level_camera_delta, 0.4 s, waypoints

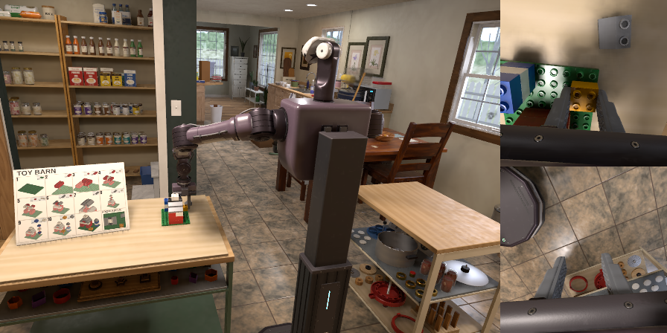R 345 666 1702, 0 100 0, 2 0 100, 44. L -284 749 1480, 0 100 0, 96 0 27, 30. Base. Camera 789, 2 33 94, 100 -5 0

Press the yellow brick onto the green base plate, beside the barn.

R501500500 L501509500500500500470 B500500500
